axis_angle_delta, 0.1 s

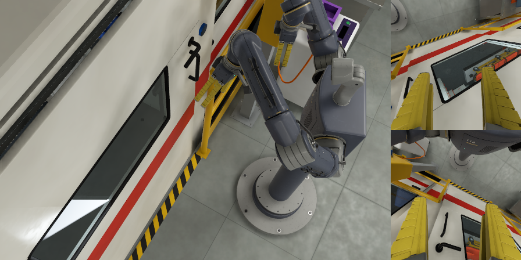R 290 -94 1491, 0 0 -100, -2 100 0, 110. L 521 180 1550, 35 29 -89, 44 79 43, 100. Camera 493 889 2810, 4 -41 -91, -99 -16 3

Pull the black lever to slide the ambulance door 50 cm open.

right position: 0.1 0.0 0.0; rotation: 0.03 1.00 -0.05 0.2
left position: 1.4 -1.3 -0.3; rotation: 0.58 -0.30 -0.76 15.8; gripper: 10.0
